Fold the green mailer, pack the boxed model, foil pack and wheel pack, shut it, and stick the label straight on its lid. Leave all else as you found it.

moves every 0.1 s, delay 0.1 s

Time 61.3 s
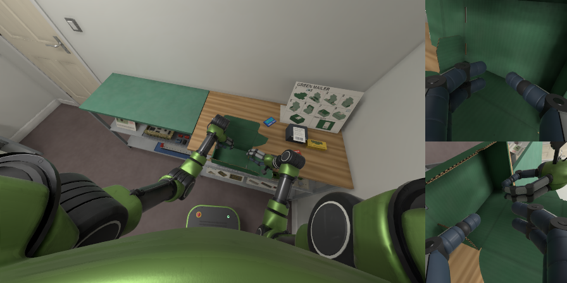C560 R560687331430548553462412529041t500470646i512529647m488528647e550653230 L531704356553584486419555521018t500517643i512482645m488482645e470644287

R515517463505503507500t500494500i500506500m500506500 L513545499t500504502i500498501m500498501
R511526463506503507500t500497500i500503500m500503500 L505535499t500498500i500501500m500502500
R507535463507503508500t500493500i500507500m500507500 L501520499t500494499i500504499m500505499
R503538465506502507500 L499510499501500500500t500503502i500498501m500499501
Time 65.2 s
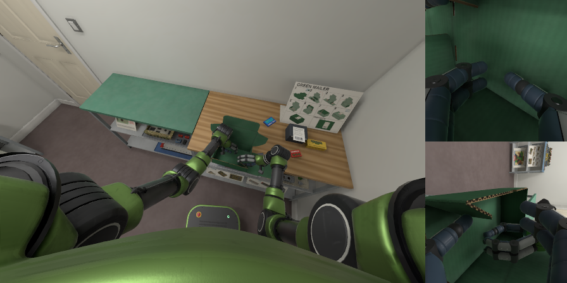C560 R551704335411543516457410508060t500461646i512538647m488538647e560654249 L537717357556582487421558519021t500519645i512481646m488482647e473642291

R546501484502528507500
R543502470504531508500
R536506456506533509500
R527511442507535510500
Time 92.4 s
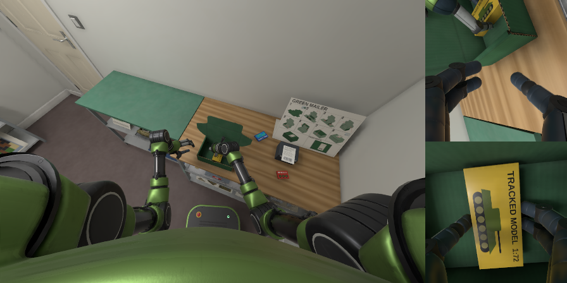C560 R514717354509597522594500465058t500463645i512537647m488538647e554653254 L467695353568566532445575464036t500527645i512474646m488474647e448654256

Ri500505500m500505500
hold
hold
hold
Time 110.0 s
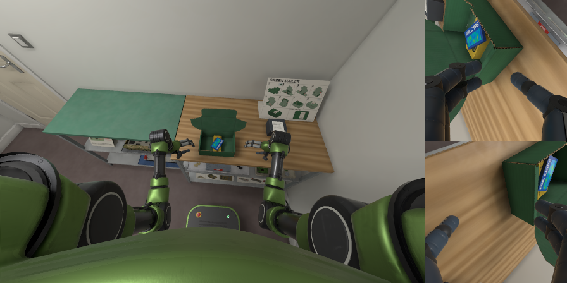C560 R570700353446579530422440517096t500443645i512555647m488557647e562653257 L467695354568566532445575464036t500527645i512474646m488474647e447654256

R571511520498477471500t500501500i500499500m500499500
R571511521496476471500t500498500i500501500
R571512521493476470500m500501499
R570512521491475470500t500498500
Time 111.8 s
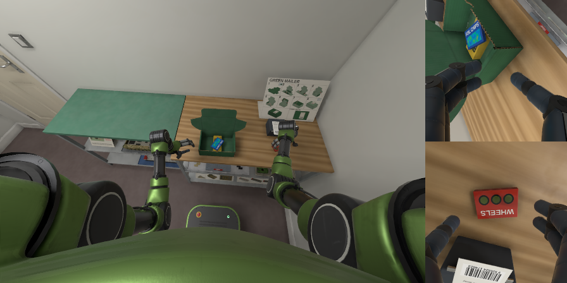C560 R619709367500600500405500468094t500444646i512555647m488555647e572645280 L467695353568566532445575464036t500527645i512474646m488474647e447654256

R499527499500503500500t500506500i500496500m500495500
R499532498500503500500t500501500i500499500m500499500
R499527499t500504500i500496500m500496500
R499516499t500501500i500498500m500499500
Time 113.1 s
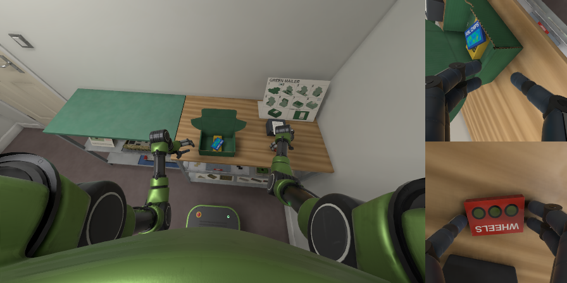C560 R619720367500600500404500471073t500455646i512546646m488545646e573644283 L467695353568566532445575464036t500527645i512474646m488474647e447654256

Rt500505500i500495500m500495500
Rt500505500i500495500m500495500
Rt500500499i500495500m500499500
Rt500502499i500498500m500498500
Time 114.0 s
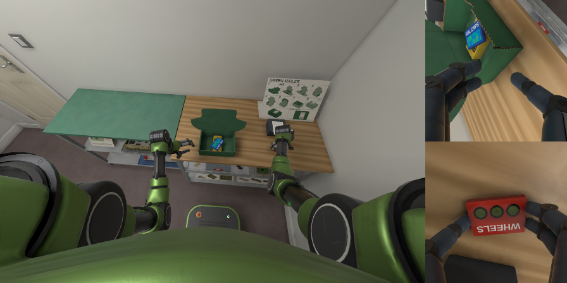C560 R619720367500600500404500471065t500460645i512543646m488543646e573644283 L467695353568566532445575464036t500527645i512474646m488474647e447654256

R500484499
R500476499
R499475499
R499482499
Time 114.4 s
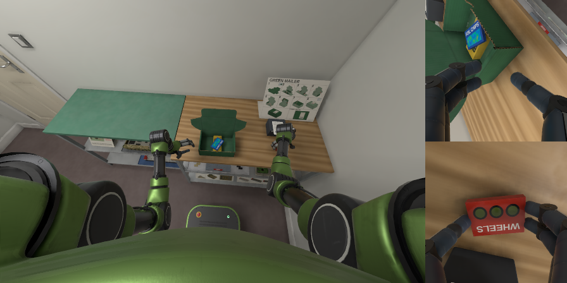C560 R619715367500600500404500471065t500460645i512542646m488542646e572645281 L467695353568566532445575464036t500527645i512474646m488474647e447654256

hold
hold
hold
R478482500500493500500
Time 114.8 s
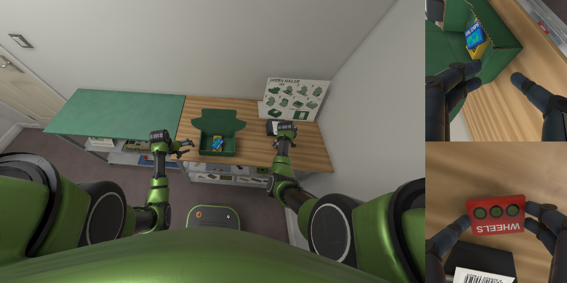C560 R619711367500600500404500470065t500460645i512542646m488542646e572645281 L467695353568566532445575464036t500527645i512474646m488474647e447654256

R456466500499486501500
R439455500499480501500
R434455500499478501500
R432460500500477501500
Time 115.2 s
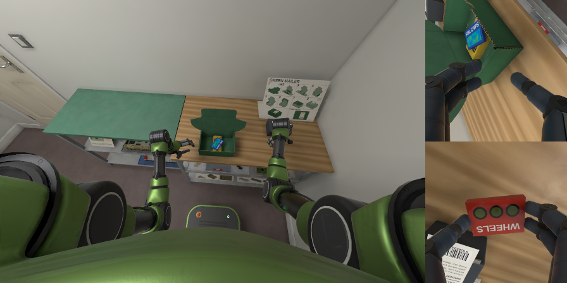C560 R602699367500600499412499453065t500460645i512542646m488542646e566648275 L467695353568566532445575464036t500527645i512474646m488474647e447654256

R432465501500477501500
R431472501499478501500
R431477501499478501500
R429485501499478501500
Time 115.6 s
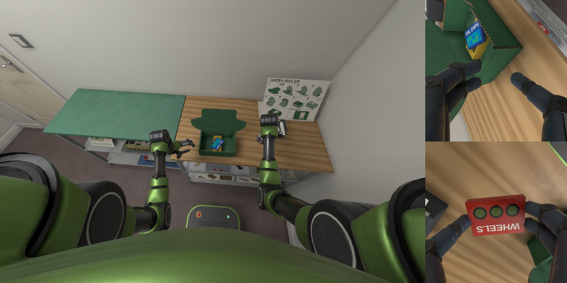C560 R582690368500600499425499434065t500460645i512542646m488542646e561649272 L467695353568566532445575464036t500527645i512474646m488474647e447654256

R427491501500477501500
R420497501500477501500
R413501501500477501500
R408504501500478501500
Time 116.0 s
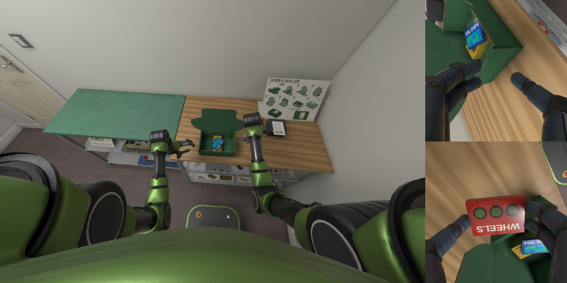C560 R556687369500600498446499416065t500460645i512542646m488542646e556650271 L467695353568566532445575464036t500527645i512474646m488474647e447654256

R407506502501478501500
R413509501501477501500
R422512500501477501500
R441516500501477501500
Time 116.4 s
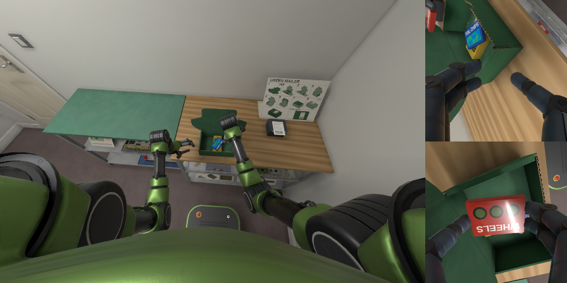C560 R522690370500600499473499404065t500460645i512542646m488542646e547648274 L467695353568566532445575464036t500527645i512474646m488474647e448654256

R460523500501479501500
R479536500501485500500
R492546500
R499543499501497501500
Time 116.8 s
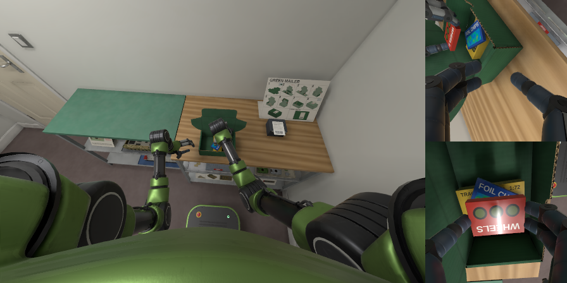C560 R511701370501600499492499400065t500460645i512542646m488542646e545648274 L467695353568566532445575464036t500527645i512474646m488474647e448654256

R501531499
R501516499
Rt500509499i500493499m500493499
Rt500503500i500498500m500497500
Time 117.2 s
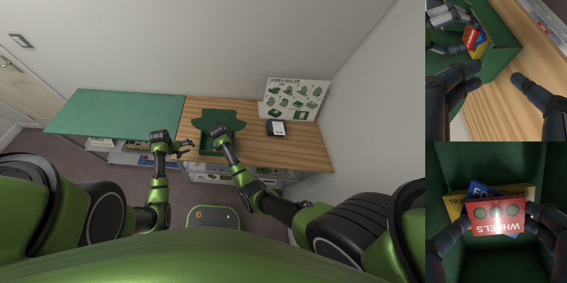C560 R511709370500600500493500400065t500460645i512542646m488542646e545648274 L467695353568566532445575464036t500527645i512474646m488474647e448654256

Rt500499500i500501500m500501500
Rt500498500i500502500m500502500
Rt500497500i500504500m500504500
Rt500496500i500505500m500505500
Rt500491500i500509500m500509500
Rt500493500i500509500m500509500
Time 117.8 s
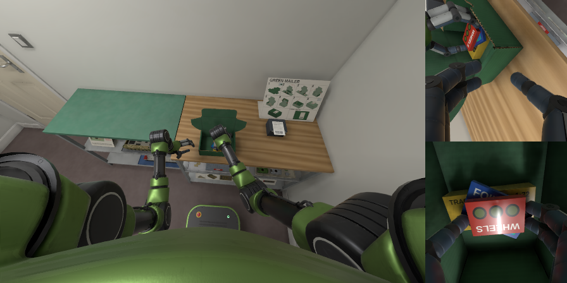C560 R511709370500600500493500400073t500455645i512545646m488545646e545648274 L467695353568566532445575464036t500527645i512474646m488474647e448654256

Rm500509500
Ri500500501m500501500
Ri500498500m500498500
Ri500497500m500496500
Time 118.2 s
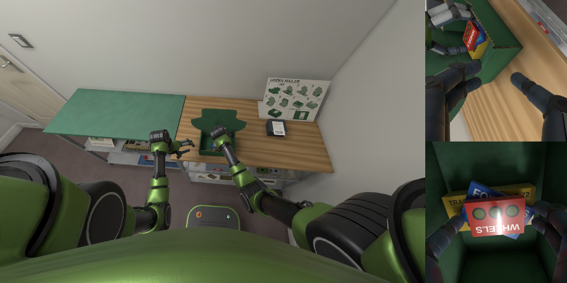C560 R511709370500600500493500400086t500450645i512552647m488553646e545648273 L467695353568566532445575464036t500527645i512474646m488474647e448654256

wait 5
R501499499
hold
hold
R502492499t500499500i500501500m500501500 L501485501501500497500t500503500i500497500m500497500
R502483499 L501471504501499493500t500505500i500495500m500495500
R502470499 L501460506502499491500t500506500i500494500m500494500
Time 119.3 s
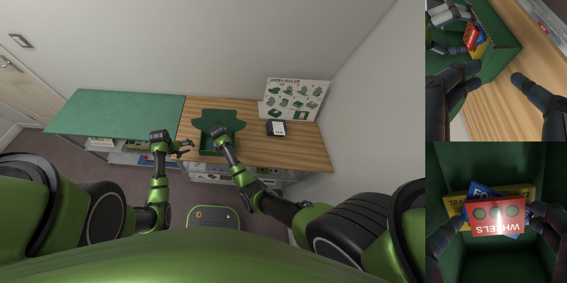C560 R512708370500600500493500400084t500449645i512550646m488550646e545648273 L468693354569564532446576465039t500528645i512473646m488473647e448654257

R501461498499502502500t500501500i500499500m500499500 L501460507502499490500
R500457496495513512500t500505500i500496500m500496500 L502462508503500490500t500505500i500495500m500494500
R499458493491525524500t500504500 L502464509504499490500
R499462491487535532500t500506500i500495500m500495500 L503467510505499490500t500506500i500494500m500494500
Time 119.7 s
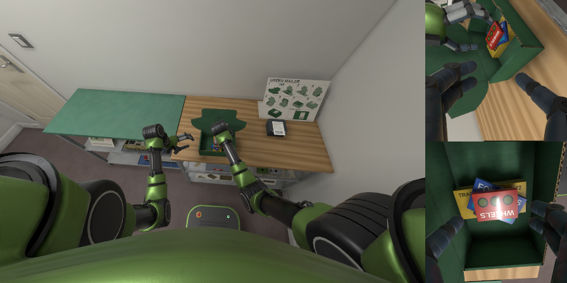C560 R512697370496600499489499401082t500450645i512550646m488549646e546648273 L468681356575556534454582466049t500534645i512467646m488468647e447654259

R499466490485539535500t500514499i500489500m500488500 L503470511505499490500
R498471489483540534500t500501500i500499500m500499500 L503473512505499490500t500506500i500494500m500494500
R498474489482541533500t500510500i500492500m500492500 L503475513504499490500m500496500
R497479488481541530500t500500501i500497500m500498500 L503478513503499490500t500506500i500494500m500493500
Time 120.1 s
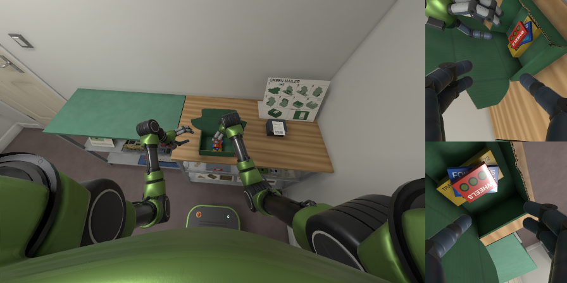C560 R510685367456590494454472416064t500460645i512542646m488541646e549649274 L469670360581545538465589470060t500539645i512462646m488462647e446653263

R497482488480541529500t500507500i500495500m500495500 L503480514501499490500t500504500i500496500m500496500
R496487488479541527500t500501500 L503483515500499490500t500505500i500495500m500495500
R496490488477541525500t500506499i500496500m500496500 L504486516499499491500
R495494488476542523500t500515497i500488499m500489499 L504489516498499491500
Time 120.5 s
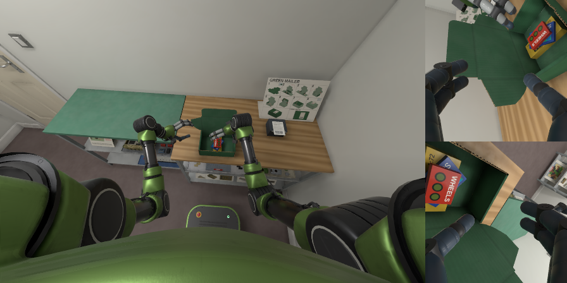C560 R508678363427568506437437454057t500464645i512538647m488538646e553650269 L470663366585535540476593471071t500545645i512457646m488456647e445653267

R494497487475541521500t500505500i500495500m500495500 L504492516497499492500
R494502487474541520500i500495500m500495500 L503495517495498492500m500499500
R494505487473540518500t500503500i500497500m500497500 L504497517494498493500
R494509487471540516500t500513497i500490498m500490498 L504499519493497493500
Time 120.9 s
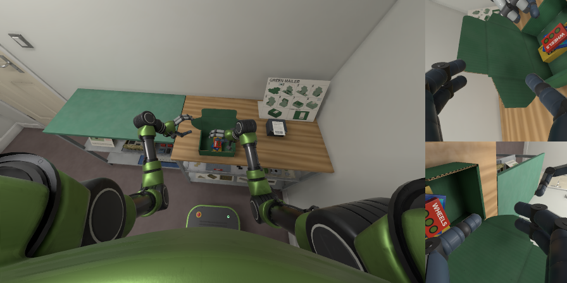C560 R505677359420551530450414512043t500471645i512531646m488531646e555652261 L471660372588527540487593466075t500547645i512455646m488454647e443651275

R494512488470539514500t500504500i500496500m500496500 L505502520492497494500
R493516488469538512500i500496501m500496501 L505504522490497495500
R493520488468537511500t500497502i500501501m500501501 L506506523489496496500
R493524488466536509500t500505499i500496499m500496499 L506508525488496497500
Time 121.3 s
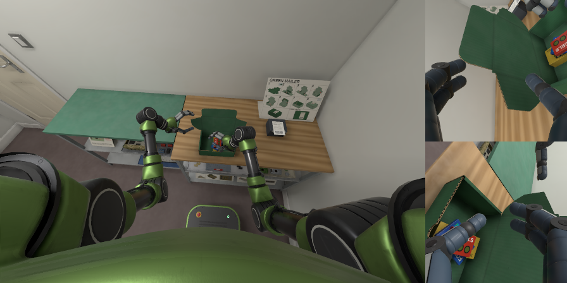C560 R503681356429553547481421559032t500476645i512525646m488525646e556653256 L473661380588525540494590457076t500547645i512455646m488454647e442648283

R493527488465535507500t500501500i500499500m500499500 L506510526487495498500
R493531488465534505500t500505499i500495499m500495499 L507513527487494499500
R494532490466531504500t500497501i500500501m500500501 L507514525488493499500
R496524492476521502500t500497501 L505511517491495500500
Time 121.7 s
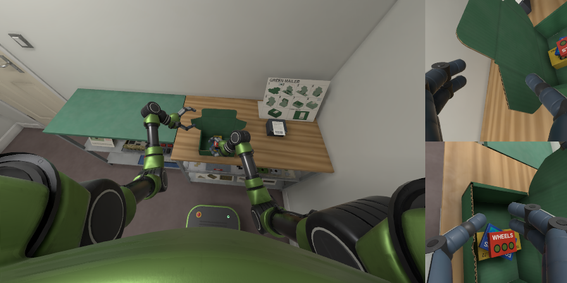C560 R501691352445567549517451586026t500480644i512522646m488522646e555653256 L475665389586529542500582443076t500547645i512455646m488454647e441644292

R498512495487511501500 L502505508
hold
hold
hold
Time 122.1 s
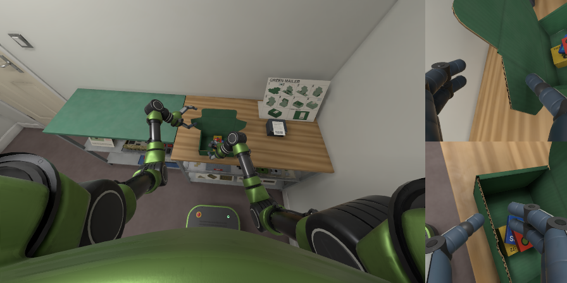C560 R500696350451574545530466589030t500476645i512523647m488523647e555653257 L476667392585531542502579438076t500547645i512455646m488454647e441643294

hold
R501513500t500502500i500498500m500498500 L515499499502500499500t500499500i500501500m500501500
R500525499t500507498i500494498m500494498 L528499498504501498500t500497500i500503500m500503500
R501529498t500505500i500495500m500495500 L535498497505504496500t500495500i500504500
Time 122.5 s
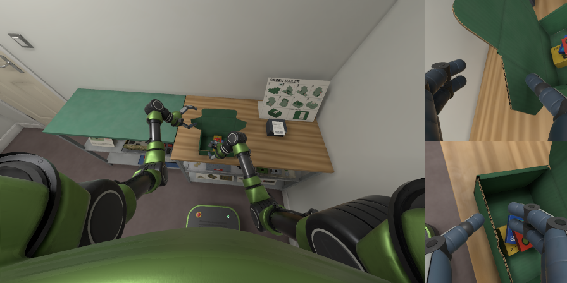C560 R500698351451574545530466589028t500477645i512522647m488522647e555653257 L478667392585530543502579439075t500547645i512455646m488454647e443644293

R501523498i500495500m500496500 L532497497504507494500t500496500m500503500
R501515498t500502501i500497501m500497501 L526497498503509493500t500495500i500504500m500504500
R500509499t500504500i500496500m500496500 L521497499502510493500t500490500i500508500m500508500
Rt500504500i500495500m500495500 L513498500502507495500t500500501i500501500m500501500
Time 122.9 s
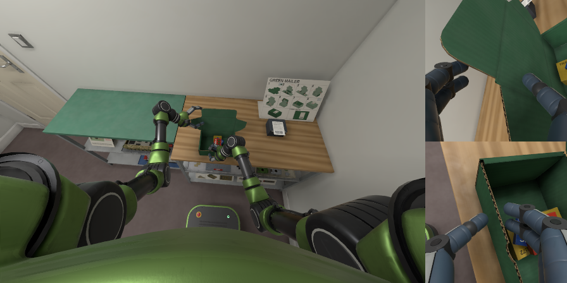C560 R500706351451574545530466589018t500482645i512517647m488517647e554653257 L489666392590523537503582443066t500541645i512459646m488458647e445643296

Rt500504500i500495500m500495500 L507498500501504497500t500503500
Rt500504500i500495500m500495500 Lt500505500
Rt500504500i500495500m500495500
Rt500504500i500495500m500495500
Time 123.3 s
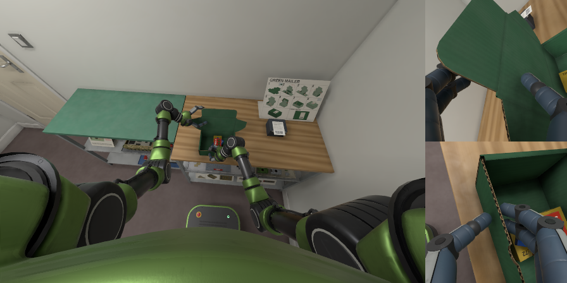C560 R500707350451574545530466589008t500487645i512511647m488512647e554653257 L491666392593519533503582443065t500542645i512460646m488459647e445642297

Rt500504500i500495500m500495500
Rt500504500i500500499m500499500
Rt500501500i500498499m500499499 L500499498502500500500t500497500i500502500m500503500
R500500499t500510495i500490496m500490496 L500496495510502498500t500495500i500504500m500504500
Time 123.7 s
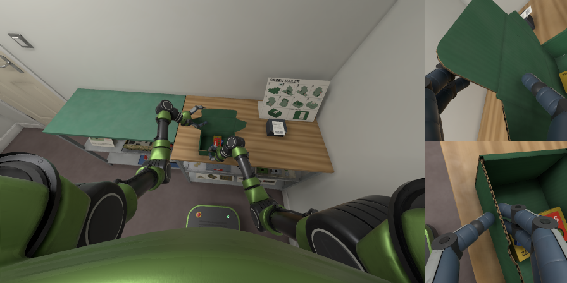C560 R500707350451574545530466589002t500490646i512509647m488509647e554653257 L491666392593519533503582443066t500542645i512460646m488459647e445642297

Rt500520488i500481491m500482491 L499494492520505496500t500497500m500503500
Rt500526483i500477488m500477488 L499494489527507494500i500501500m500501500
L499495488531508493500t500491499i500506500m500507499
Rt500523486 L499498487532506494500t500484497i500512499m500513498
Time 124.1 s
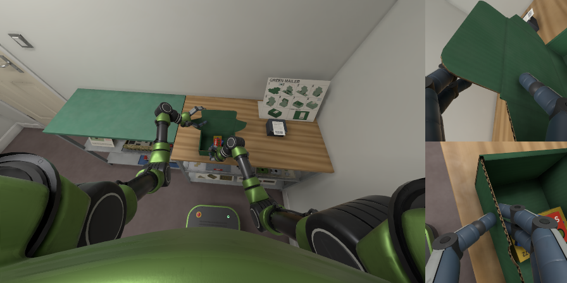C560 R500707350451575545530466589000t500493644i512507646m488508646e554653257 L491664390595510531504591459059t500539645i512463646m488462647e445644293

L499499487533505496500t500476494i500519497m500519497
R501499499 L499501487533503497500t500481495i500515497m500513498
L499503487533502498500t500486497i500514498m500509499
L499505489533502498500t500495500m500503500
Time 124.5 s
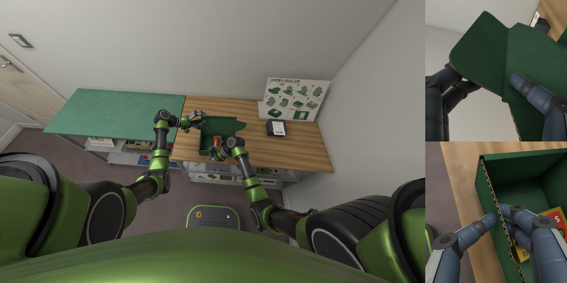C560 R500707351451574545530466589000t500494643i512507646m488508646e554653258 L491664386597493524508600494031t500523642i512470646m488478644e444647287

L499508491533502498500t500499501i500509499m500500501
L500512493534502499500t500504502i500505499m500496501
L500518496531502499500t500508503i500502500m500493502
L500524502520502500500t500515504i500497500m500489502
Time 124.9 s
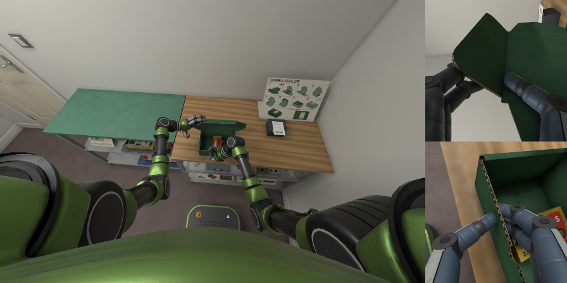C560 R500707351451574545530466589000t500494643i512507646m488508646e554653258 L491665383597483517511594532025t500518642i512471647m488480645e444649282

L501528509506501499500t500513503i500500499m500493502
L501527514491500500500t500513502i500501500m500495501
L502523515481499500500t500510501i500504499m500498500
L502515510482499501500i500506499
